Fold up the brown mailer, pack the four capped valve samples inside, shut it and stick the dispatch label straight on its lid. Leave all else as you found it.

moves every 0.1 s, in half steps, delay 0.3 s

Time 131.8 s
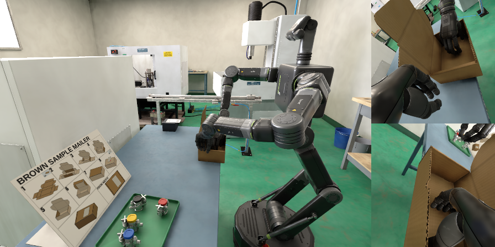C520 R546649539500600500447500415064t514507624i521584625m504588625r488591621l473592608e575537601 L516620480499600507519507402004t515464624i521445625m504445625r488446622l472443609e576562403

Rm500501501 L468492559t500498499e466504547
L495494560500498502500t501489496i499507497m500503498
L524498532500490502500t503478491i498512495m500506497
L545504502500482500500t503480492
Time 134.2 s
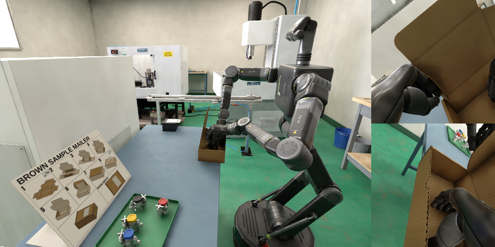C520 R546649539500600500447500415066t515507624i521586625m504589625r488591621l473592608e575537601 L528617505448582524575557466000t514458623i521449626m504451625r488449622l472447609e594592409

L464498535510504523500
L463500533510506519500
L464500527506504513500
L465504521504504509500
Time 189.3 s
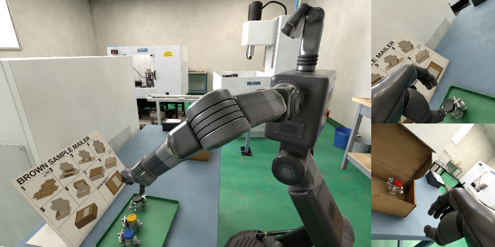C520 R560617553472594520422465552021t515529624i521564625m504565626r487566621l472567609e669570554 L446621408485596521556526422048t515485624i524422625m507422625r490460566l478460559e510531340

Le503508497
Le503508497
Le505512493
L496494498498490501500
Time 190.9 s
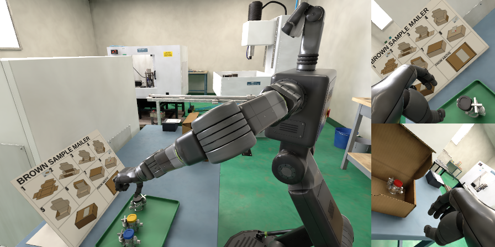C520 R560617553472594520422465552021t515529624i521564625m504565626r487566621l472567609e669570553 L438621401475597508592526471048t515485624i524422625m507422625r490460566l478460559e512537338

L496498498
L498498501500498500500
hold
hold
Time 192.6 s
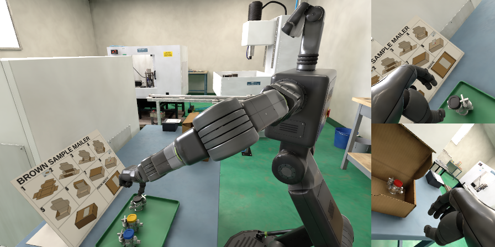C520 R560617553472594520422465552021t515529624i521564625m504565626r487566621l472567609e669570553 L444621406481597517571526434048t515485624i524422625m507422625r490460566l478460559e513534337

hold
L500496500500498500500
L496498495500486500500
L491498489500472500500
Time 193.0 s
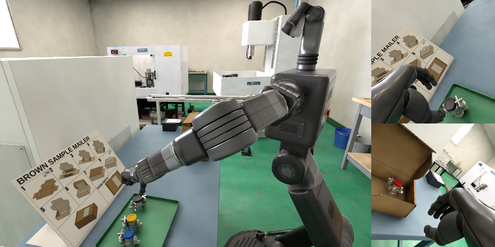C520 R560617553472594520422465552021t515529624i521564625m504565626r487566621l472567609e669570553 L445621407482597519564526428048t515485624i524422625m507422625r490460566l478460559e513534337

L490498488500464500500
L491498486500464500500
L491498486500466500500
L490498488500466500500
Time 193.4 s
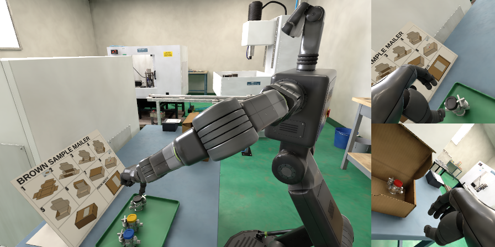C520 R560617553472594520422465552021t515529624i521564625m504565626r487566621l472567609e669570553 L444621406480597517574526437048t515485624i524422625m507422625r490460566l478460559e513534337

L490498488500464500500
L490498488500464500500
L488498486498464501500
L490498488498464501500
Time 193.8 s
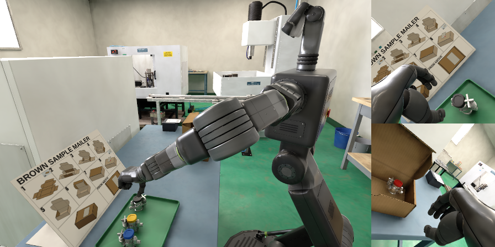C520 R560617553472594520422465552021t515529624i521564625m504565626r487566621l472567609e669570553 L442621402477597511587526459048t515485624i524422625m507422625r490460566l478460559e513535337

L490498488500466500500
L490498488500468500500
L494498492500480500500
hold
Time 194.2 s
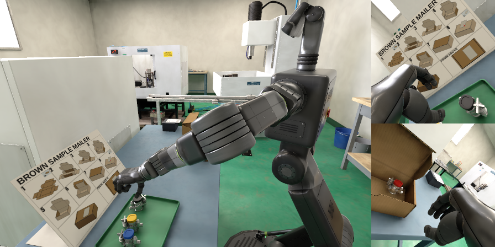C520 R560617553472594520422465552021t515529624i521564625m504565626r487566621l472567609e669570553 L439621399474597505595526483048t515485624i524422625m507422625r490460566l478460559e512538338

hold
hold
L496522501
L488546502
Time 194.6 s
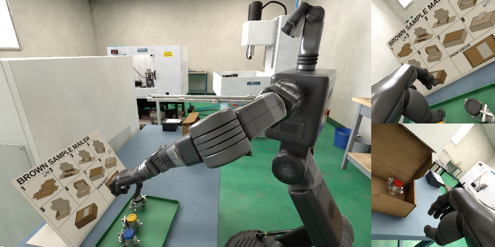C520 R560617553472594520422465552021t515529624i521564625m504565626r487566621l472567609e669570553 L438621397474597502596526495048t515485624i524422625m507422625r490460566l478460559e511539339

L488554502
L491546502
L496536501
L498526501t500499500m500501500
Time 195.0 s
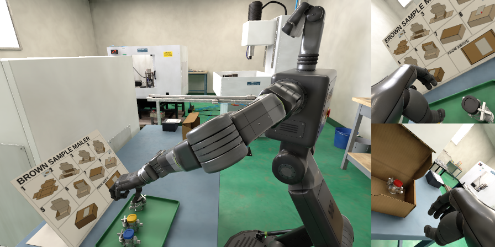C520 R560617553472594520422465552021t515529624i521564625m504565626r487566621l472567609e669570553 L436629397474597502596526494048t515485624i524422625m507422625r490460566l478460559e509544341

L501520502i500501500
L501520502
L501512502
hold
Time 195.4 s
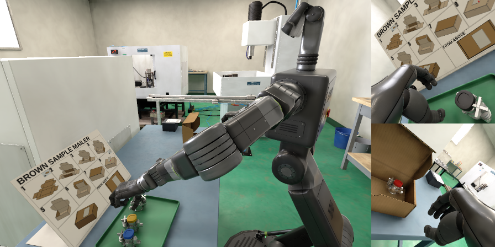C520 R560617553472594520422465552021t515529624i521564625m504565626r487566621l472567609e669570553 L436636397474597502596526495047t515484624i524422625m506422625r490460566l478460559e508549342

hold
Lt500497500i500502500m500503500
Lt500495500i500504500m500505500
Li500505500m500505500
Lt500496500i500505500m500505500
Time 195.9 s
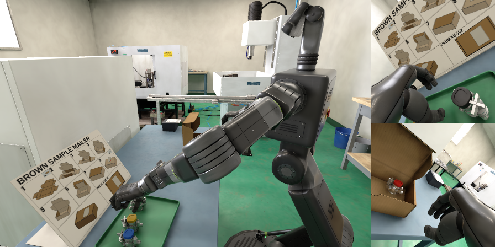C520 R560617553472594520422465552021t515529624i521564625m504565626r487566621l472567609e669570553 L436637397474597502596526494046t515484624i524423625m506423625r490460566l478460559e508550343

Lt500496500i500504500m500505500
Lt500496500i500504500m500505500
Lt500496500i500504500m500505500
Lt499496500i500504500m500505500
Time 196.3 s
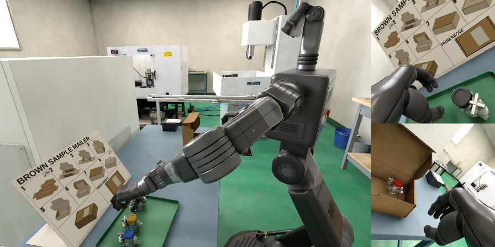C520 R560617553472594520422465552021t515529624i521564625m504565626r487566621l472567609e669570553 L436637397474597502596526494034t515478624i524429625m506430625r490460566l478460559e508550343

Lt499496500i500504500m500505500
Lt500495500i500504500m500505500
Lt500495500i500504500m500505500
Lt500495500i500504500m500505500
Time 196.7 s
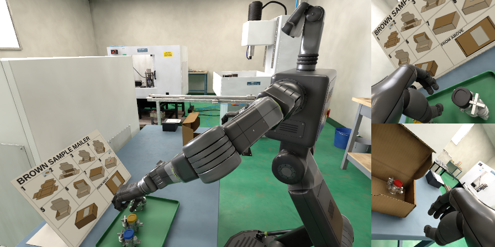C520 R560617553472594520422465552021t515529624i521564625m504565626r487566621l472567609e669570553 L436637397474597502596526494023t515473624i524434625m506436625r490460566l478460559e508550343

Lt500495500i500504500m500506500
Lt500495500i500505500m500506500
Lt500495500i500505500m500506500
Lt500495500i500505500m500505500
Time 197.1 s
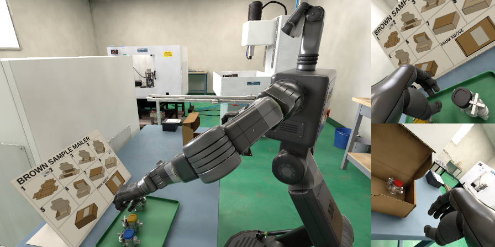C520 R560617553472594520422465552021t515529624i521564625m504565626r487566621l472567609e669570553 L436637397474597502596526494012t515467625i524439625m506443626r490460566l478460559e508550343

Lt500495500i500505500
Lt500495500i500505500
L500496500
L500480500t500491497i499504498m499504497
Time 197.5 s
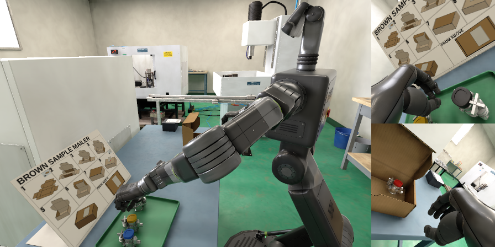C520 R560617553472594520422465552021t515529624i521564625m504565626r487566621l472567609e669570553 L436637397474597502596526494000t515461625i524445625m506449626r490460566l478460559e508550343

L501458502t502481492i498508496m499509495r500500498l501500498
L501428502t502479491i498509496m499510494r500500497
L505408506t501490496i499505499m500505498r500500497l501499497
L526424528499502498500t500499499i500501500m500501499r500500497
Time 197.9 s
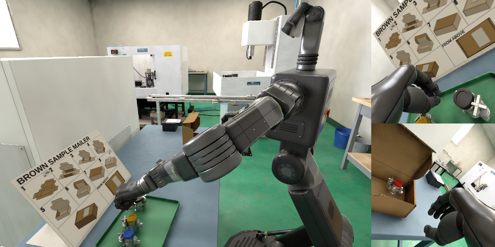C520 R560617553472594520422466552021t515529624i521564625m504565626r487566621l472567609e669570553 L436634397474597502596526494000t515457624i523449625m506450625r490460565l479460559e508547342

L549456553499506498500i499500500m499500500r500500497l500500498
L565482571500508500500t500498499l500500498
L572492580500510500500i500501500r500499498
L575496580500510500500
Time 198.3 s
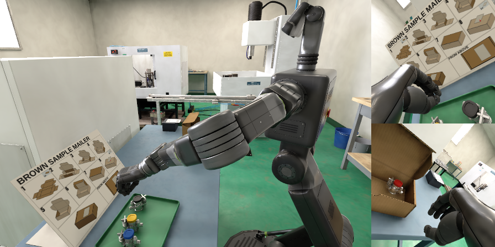C520 R560617553472594520422465552021t515529624i521564625m504565626r487566621l472567609e669570553 L441619403474597502596526493000t516458624i524448625m506450625r490460561l479460555e510540339

L575496580500510500500
L577498579500510500500m501502499r500499500
L575496580500510500500i499501499r500499501l500500501
L575496580500510500500m500502499
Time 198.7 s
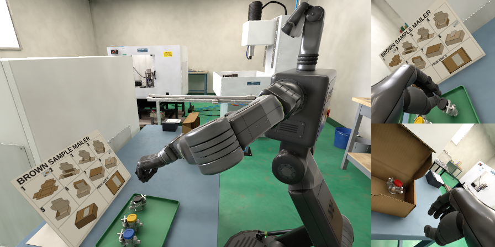C520 R560617553472594520422466552021t515529624i521564625m504565626r487566621l472567609e669570553 L457618419474597504595526486000t516458624i524448625m506450625r490459560l479460554e508547342

L575496581500510500500e478568552
L575498581499510498500
L574496579499510498500
L575496578500508500500
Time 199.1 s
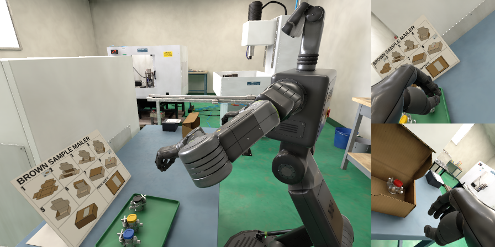C520 R560617553472594519422466552021t515529624i521564625m504565626r487566621l472567609e669570553 L473617436474596506594526479000t516458624i523448625m506450625r490459561l478460555e504560351

L575496581500508500500
L574496579500510500500e495566593
L575496581500510500500e498558598
L574496579500510500500e507554601
